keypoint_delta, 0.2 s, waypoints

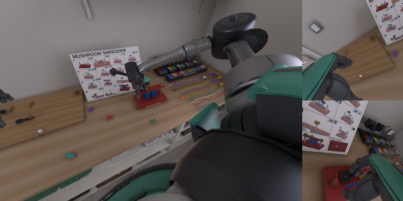R -56 410 454, 0 100 2, 25 -2 97, 37, tips 15 20 125, 24 72 125, 6 72 125, -10 40 66, -22 39 59. L -435 249 182, 0 100 0, 60 0 -80, 96, tips 15 12 123, 21 -106 124, 4 -106 125, -13 -107 122, -28 -104 102. Base. Head -37 46. Camera 528, 2 74 68, 100 -2 0

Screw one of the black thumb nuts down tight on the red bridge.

R499499502498500491502501505t500498499i500504500m500505501r500500500l500500500 L500500501 E500499
